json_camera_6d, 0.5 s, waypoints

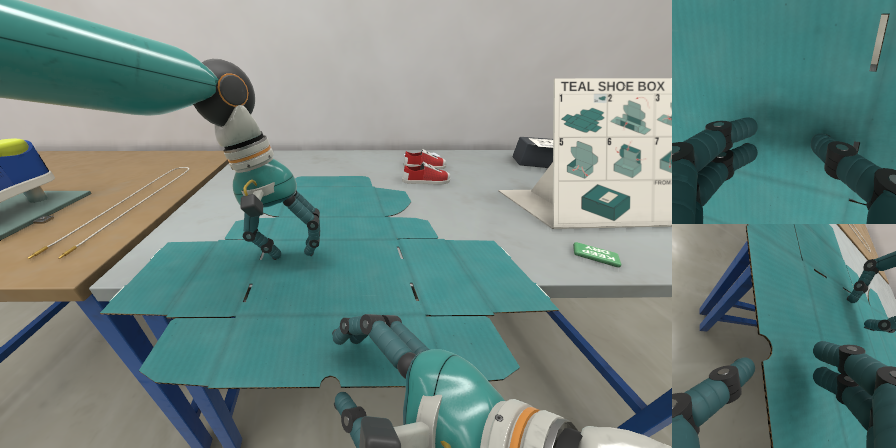R 14 154 264, -57 14 81, 11 -96 24, 46, tips 0 -32 145, 12 31 147, -12 31 147. L -74 38 417, 26 82 50, -97 23 13, 42, tips 0 30 145, 12 -29 146, -12 -29 146. Base. Head 0 32. Camera 1059, 0 -85 -52
{"right": {"position": [0.014, 0.154, 0.264], "rotation": [-0.817, -0.224, -0.532, 0.108, -0.964, 0.242], "gripper": 0.046, "thumb": [0.000, -0.032, 0.145], "index": [0.012, 0.031, 0.147], "middle": [-0.012, 0.031, 0.147]}, "left": {"position": [-0.074, 0.038, 0.417], "rotation": [0.007, 0.518, -0.855, -0.966, 0.226, 0.129], "gripper": 0.042, "thumb": [0.000, 0.030, 0.145], "index": [0.012, -0.029, 0.146], "middle": [-0.012, -0.029, 0.146]}, "base": [0.000, 0.000, 0.000], "head": [0.000, 0.551]}

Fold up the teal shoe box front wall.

{"right": {"position": [0.016, 0.143, 0.279], "rotation": [-0.844, -0.250, -0.474, 0.173, -0.964, 0.201], "gripper": 0.046, "thumb": [0.000, -0.033, 0.146], "index": [0.012, 0.031, 0.147], "middle": [-0.012, 0.031, 0.147]}, "left": {"position": [-0.074, 0.045, 0.421], "rotation": [0.008, 0.519, -0.855, -0.966, 0.226, 0.129], "gripper": 0.043, "thumb": [0.000, 0.030, 0.145], "index": [0.012, -0.030, 0.146], "middle": [-0.012, -0.030, 0.146]}, "base": [0.000, 0.000, 0.000], "head": [0.001, 0.551]}
